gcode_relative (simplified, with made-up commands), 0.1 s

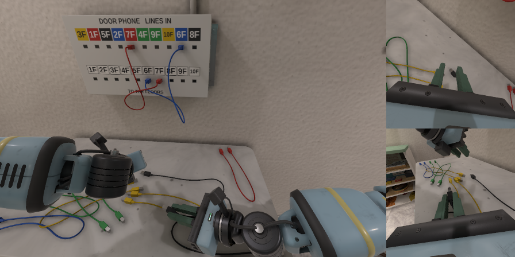R 484 58 808, 38 88 -29, 92 -35 16, 12. L 612 219 853, 77 25 -59, 42 -89 18, 28. Base. Head 2 31. Camera 241 3 1205, 86 3 -51, 3 -100 0

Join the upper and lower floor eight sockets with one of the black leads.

T1 G91 G1 X0.0 Y0.0 Z0.0 A0.0 B0.0 C0.0 S0.0
M100 (base) -2.1 -16.7 0.8
